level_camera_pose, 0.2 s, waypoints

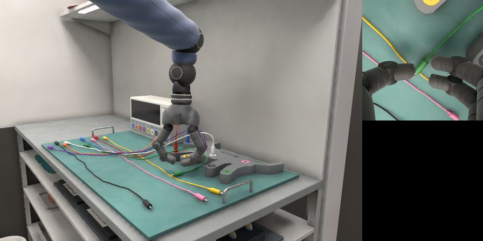R -5 292 827, -3 100 -7, 98 2 -21, 20, tips 0 -22 159, 15 20 160, -15 20 160. Base. Camera 1230, 0 19 98, 100 0 0
R499573457497600493598502479020t500500500i500500500m500500500 B500500500

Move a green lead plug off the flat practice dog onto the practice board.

R499574457497600493594501465020t500499499
